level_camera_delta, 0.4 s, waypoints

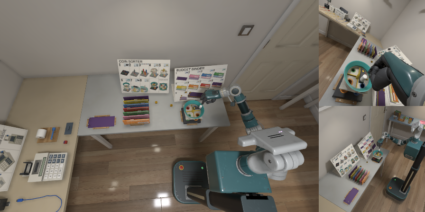R 323 936 501, -34 94 -8, -94 -33 8, 0, tips 22 46 82, 17 49 125, 6 44 75, -10 39 70, -22 38 62. Base. Camera 1151, 1 89 45, 100 -1 0

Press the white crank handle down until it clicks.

R501519498501500500500t499498499i500499500m500500499r500501496l500500497 B500500500
